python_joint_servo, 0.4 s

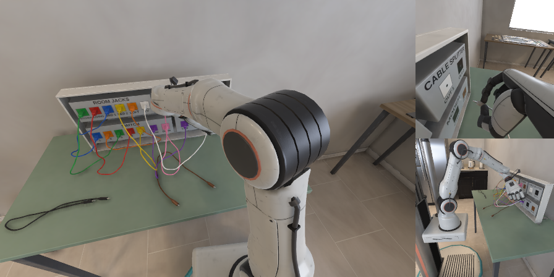R joints -28 14 102 -72 84 126, 641 99 148, 47 -2 -88, -6 -100 -1, 0, tips 23 53 155, 32 76 157, 9 64 90, -14 61 80, -31 59 73. Torso joints 390. Base. Camera 23 149 660, 71 -7 -70, -10 -100 0
arm.servo_j([-0.484, 0.237, 1.787, -1.260, 1.469, 2.201])
arm.gripper.move(0.000)
arm.move_thumb(0.023, 0.053, 0.155)
arm.move_index(0.032, 0.076, 0.157)
arm.move_middle(0.009, 0.064, 0.090)
arm.move_ring(-0.014, 0.061, 0.080)
arm.move_little(-0.031, 0.059, 0.073)
torso.move(0.390)
base.move(0.000, 0.000, 0.000)

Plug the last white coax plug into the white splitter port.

arm.servo_j([-0.472, 0.176, 1.693, -1.230, 1.504, 1.906])
arm.move_thumb(0.028, 0.072, 0.144)
arm.move_index(0.030, 0.058, 0.144)
arm.move_middle(0.009, 0.063, 0.092)
arm.move_ring(-0.014, 0.061, 0.082)
arm.move_little(-0.030, 0.058, 0.074)
